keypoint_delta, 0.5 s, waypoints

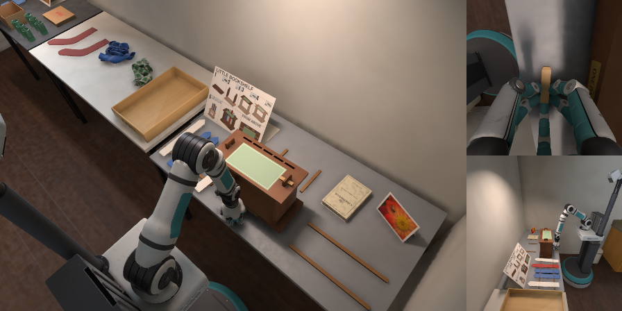R -115 1351 663, 0 100 0, 98 0 -20, 15, tips 0 -19 146, 19 -2 145, 9 10 144, -8 11 144, -12 -5 144. Base. Camera 1365, -7 79 60, 100 9 0

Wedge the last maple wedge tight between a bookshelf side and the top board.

R500481500515499498485499504t500514492i481496491m491490491r506492494l510508492 B500500500
